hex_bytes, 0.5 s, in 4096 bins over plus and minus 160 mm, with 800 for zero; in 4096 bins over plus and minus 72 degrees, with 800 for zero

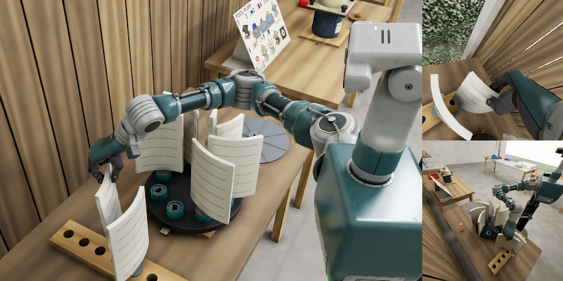R -229 802 785, 1 100 0, -100 1 -4, 7, tips 15 34 124, 24 56 126, 6 56 125, -10 42 56, -22 42 51. Base. Camera 1801, 3 64 76, 100 -4 0

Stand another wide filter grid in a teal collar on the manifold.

6808267AC7F07F95F5FFF800800800800800800800800800800800800800800800800800800
